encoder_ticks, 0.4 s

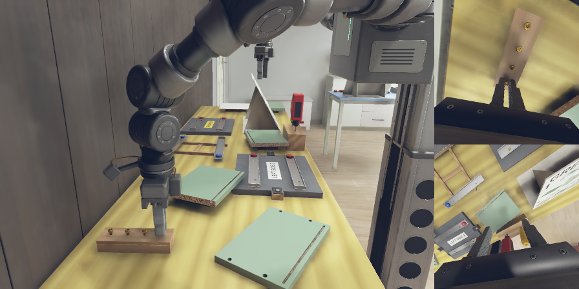R joints 130 59 -126 138 -76 12 -1, 366 -373 290, 0 0 -100, -25 -97 0, 64. L joints 87 45 -126 75 -52 7 -44, 542 452 46, 0 0 -100, 21 -98 1, 10. Torso joints 795. Base. Camera 335 978 396, 16 -94 -30, -99 -17 0
3525,2722,618,3620,1188,2189,2037,64,3041,2555,614,2904,1453,2130,1546,10,795,0,0,2048

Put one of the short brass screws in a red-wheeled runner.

3525,2722,618,3620,1188,2189,2037,64,3049,2558,615,2912,1446,2130,1548,7,795,0,0,2048
